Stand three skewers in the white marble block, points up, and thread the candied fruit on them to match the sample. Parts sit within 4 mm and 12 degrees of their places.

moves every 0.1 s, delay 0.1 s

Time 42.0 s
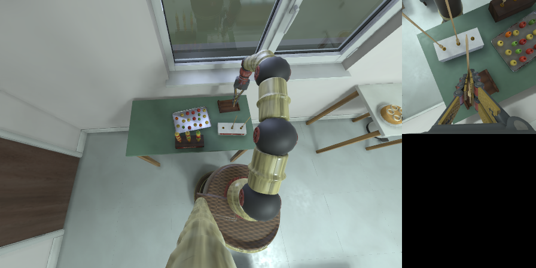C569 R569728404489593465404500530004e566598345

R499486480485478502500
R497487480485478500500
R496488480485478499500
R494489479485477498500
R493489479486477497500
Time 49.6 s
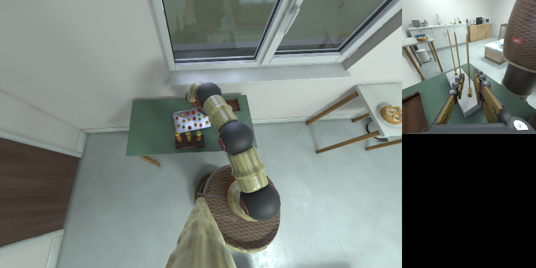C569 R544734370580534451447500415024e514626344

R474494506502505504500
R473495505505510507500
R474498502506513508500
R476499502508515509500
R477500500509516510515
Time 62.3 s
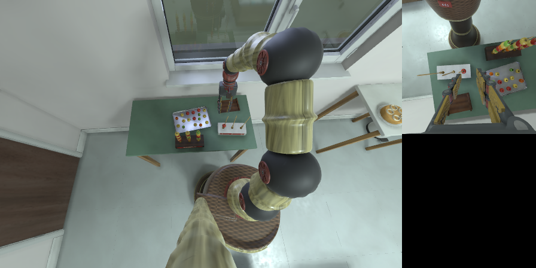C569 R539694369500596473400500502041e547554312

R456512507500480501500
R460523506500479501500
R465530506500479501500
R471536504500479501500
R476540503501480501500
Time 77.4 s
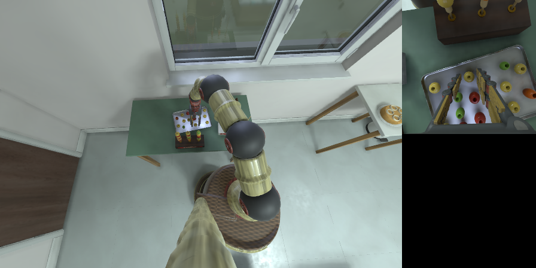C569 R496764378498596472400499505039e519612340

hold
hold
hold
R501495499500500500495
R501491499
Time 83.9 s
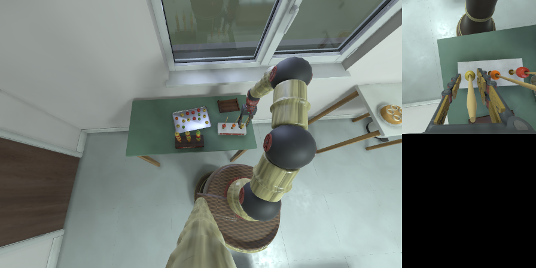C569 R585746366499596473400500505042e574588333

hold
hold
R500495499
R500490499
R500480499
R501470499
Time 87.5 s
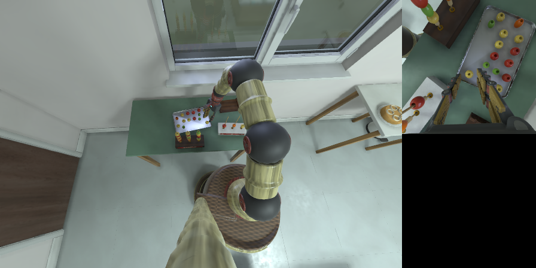C569 R520750382478596482438500578042e543594338

hold
hold
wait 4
R500500499
R500504499
R500511499
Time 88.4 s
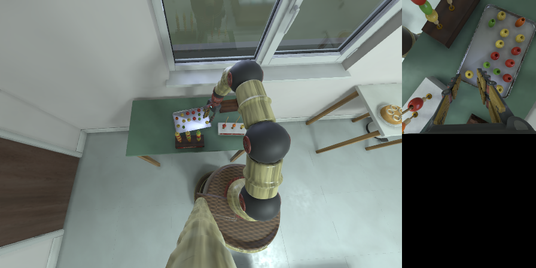C569 R520751382478596483438500579042e542595339

R500518499
R500522498
R501523498
R501517499
R501512499501500500482
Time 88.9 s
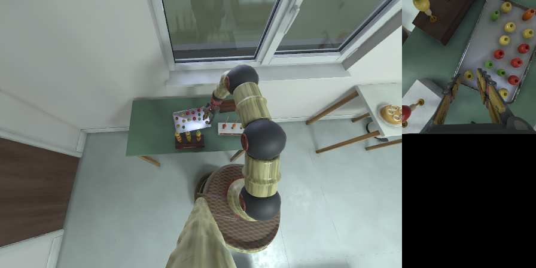C569 R520761382478596482438500579042e542603341

R500505500
hold
R501499499
hold
hold
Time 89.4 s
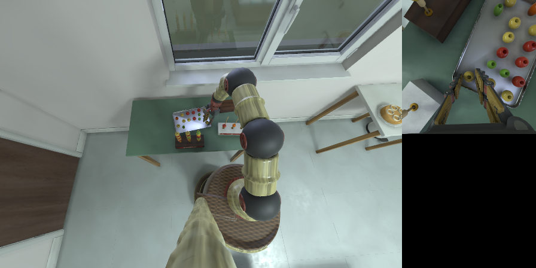C569 R520765382478596483438500578031e542606342

hold
hold
R500498498500500500495
hold
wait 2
R501495499
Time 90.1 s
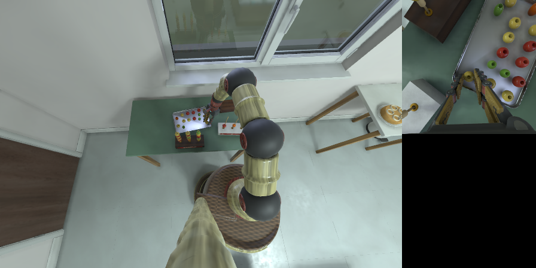C569 R520765382478596483438500578028e542606342

R501491499
R501481500
R501471499
R502462500500497500500
R504458499500492500500
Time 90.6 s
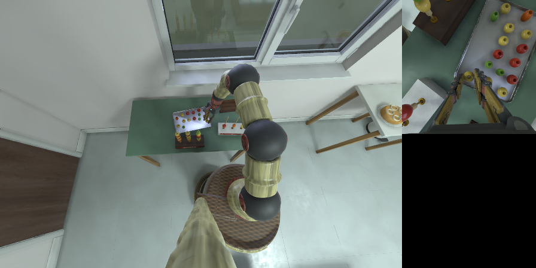C569 R520756382478596484438499578028e542601340

R506455500499487500500
R506453500499483499500
R507452499499481499500
R508451499499480499500
R510451499499479500500
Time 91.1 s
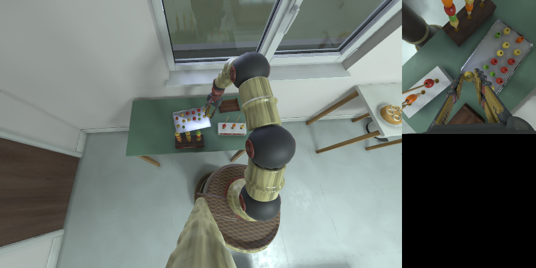C569 R522734383484596479420499560028e542585334

R512452498499479500500
R513452498500480500500
R514454497499481499500
R514458495499482499500
R514463495499484499500
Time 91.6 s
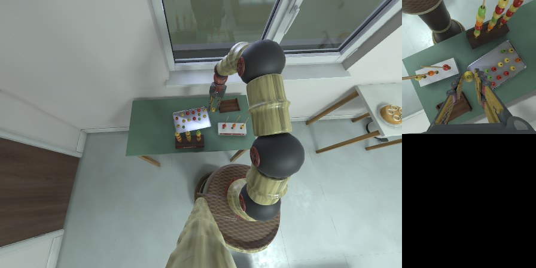C569 R528711382492596474404500529028e544570326

R516469494499488500500
R518474493499492500500
R517482493
R514488493500498500500
R509495494
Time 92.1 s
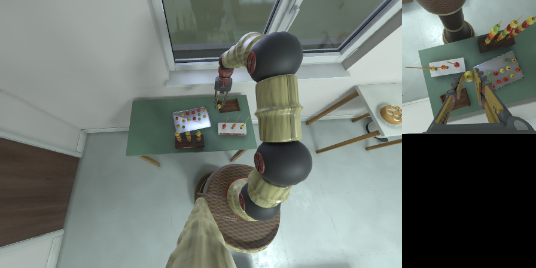C569 R536698379496596473401499514028e546561320

R505497497
hold
hold
hold
hold
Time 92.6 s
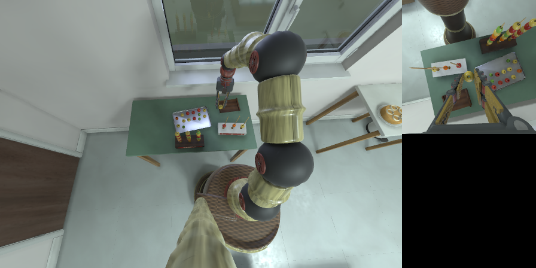C569 R537698378496596473401500514028e548560319

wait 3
R503498497
R506498494
R512499488
R518500482
R524502477
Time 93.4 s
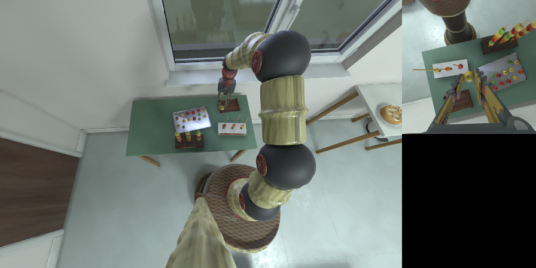C569 R541698375496596473401500514028e549559318

R526503475
R522507479
R516510484
R508512492
R503515497
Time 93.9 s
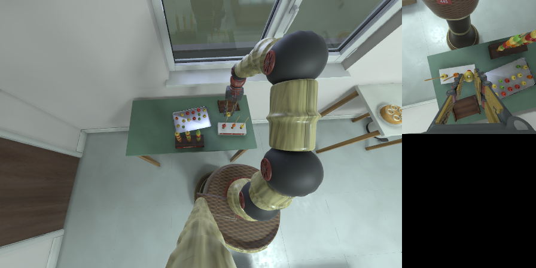C569 R550702366495596473401499514028e553557314

R501520499
R501527499
R501535500
R501542502
R501545502
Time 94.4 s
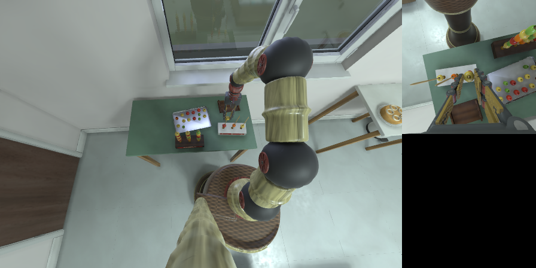C569 R550716366496596472401500514028e554564321

R501543501
R501537500
R501529499
R501520499
R501514499501500500514
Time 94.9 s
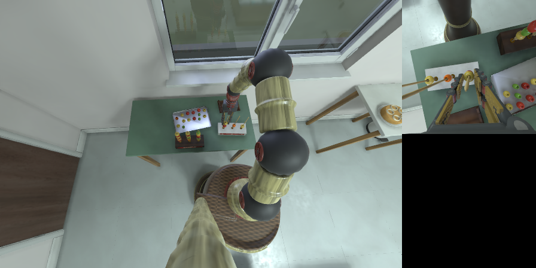C569 R551736367496596472401500514028e554579330

R501507499
R500503499
hold
hold
R501498499
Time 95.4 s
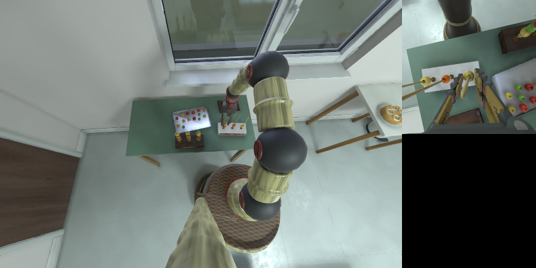C569 R550739367496596473401500514034e554582332

hold
hold
hold
R501495499
R501491499
R501481499
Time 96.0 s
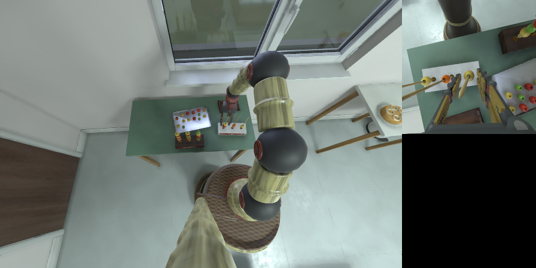C569 R551739367496596473401500514042e554582332

R501472498
R501460499
R500451498
R500446499
R501446499
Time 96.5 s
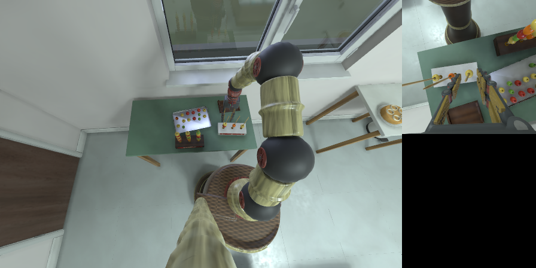C569 R550721367496596474401500514042e554571325

R501452499
R500459500
R497469502499499499500
R492477506499498499500
R484486512499496500500
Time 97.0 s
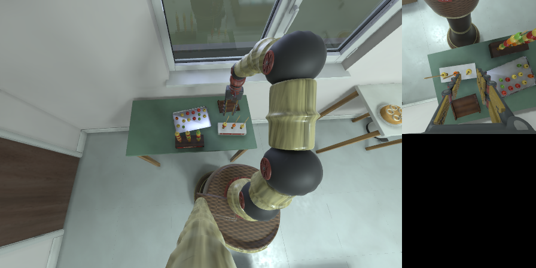C569 R549701368497596473401500513042e553558315

R477492518499494500500
R471501522500490500500
R467508525500487500500
R464517526500484500500
R464524527500482501500
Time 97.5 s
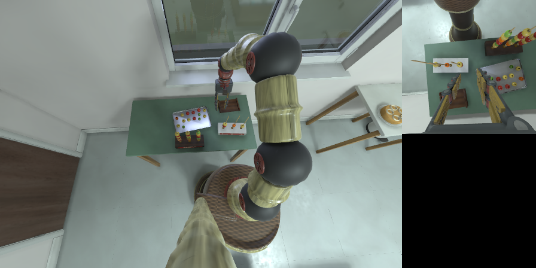C569 R536701379502596472400501497042e546562320

R466531526501480501500
R469536524501480501500
R473541519501480500500
R477544516501481500500
R482545513501482501500
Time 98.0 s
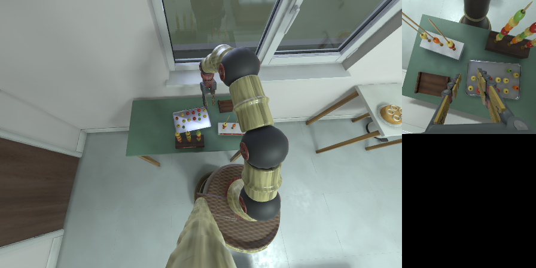C569 R520719392511596473407500463042e533580332

R486545510502483501500
R491542506502485501500
R494539503501487501500
R497534502501491501500
R499530501501495500500
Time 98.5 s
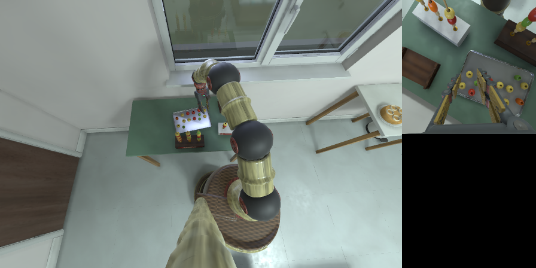C569 R514741396517596477420500440042e526598340

R500523500
R500516498501499500500
R500508499
R501503499
hold
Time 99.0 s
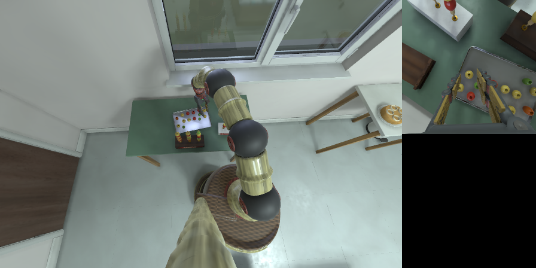C569 R514751397518596478422500438042e524607342

hold
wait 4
R500500498
R500503498
R501511498
R501518499500500501500
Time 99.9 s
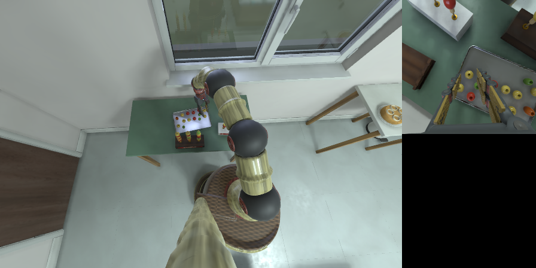C569 R514752397518596479422500438042e524608342

R501523498
R501522499
R501517498
R501511499501500500482
R500505499
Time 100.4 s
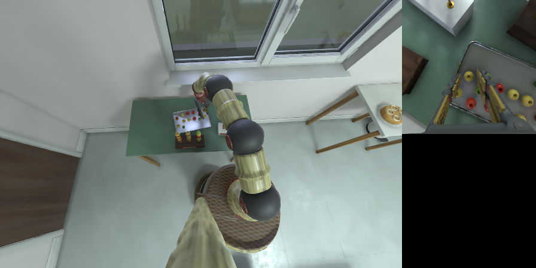C569 R514763396517596478422500438042e523617344

R501502498
hold
hold
hold
hold
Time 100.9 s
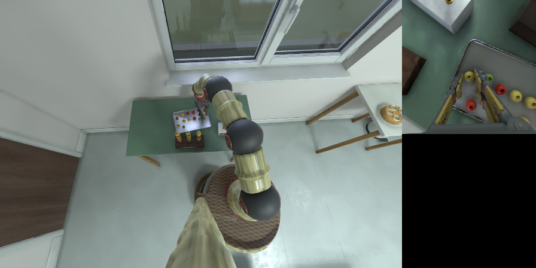C569 R514765397517596479422500438029e523619344

hold
R500498499500500500495
hold
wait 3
R501495498
R501491498
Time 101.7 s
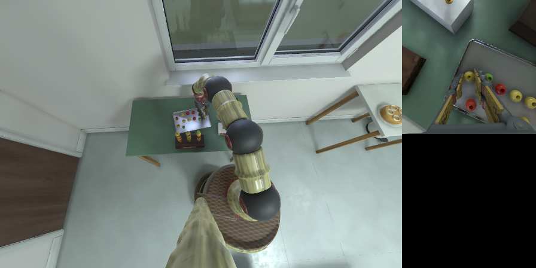C569 R514765396517596479422500438029e523619344

R501480499
R501470499
R503457499500502500500
R505449495500504500500
R507443494500507500500
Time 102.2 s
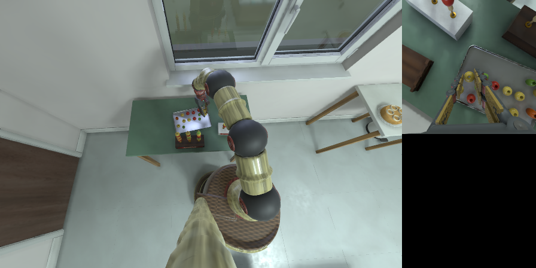C569 R515751396517596479421500439028e524609342

R509441493499510500500
R511442491499512500500
R513442490499512500500
R515443488499512500500
R517443487499513500500
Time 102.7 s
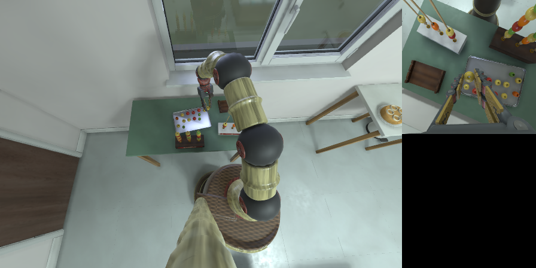C569 R519723392512597477411500454028e530586334

R520445484499513500500
R522447482499513500500
R526451479498512500500
R529457477498512500500
R532470475499511500500
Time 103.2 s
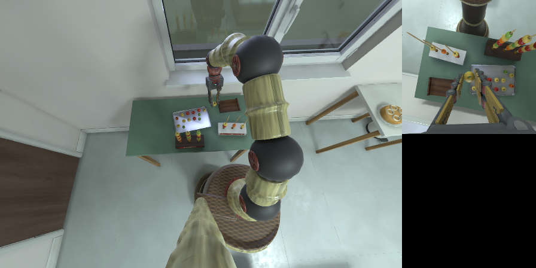C569 R529697384506596474403500474028e539565323

R534482473499510499500
R536496473499509499500
R536505474499508499500
R532512477500505500500
R527513481500503500500
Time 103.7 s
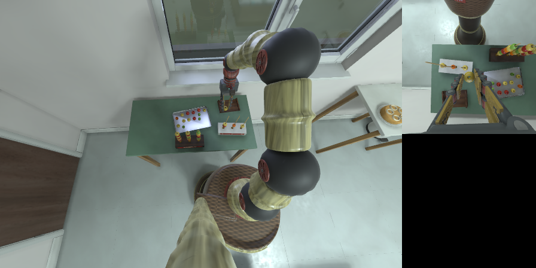C569 R546694371502596473401500490028e549555313

R521508486
R516504489500501499500
R510500494
R506499496
hold
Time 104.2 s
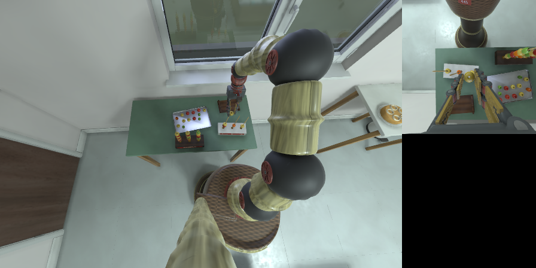C569 R554697366502596473400500492028e553555312

hold
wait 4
R504499499
R508499499
R518500500
R527501501
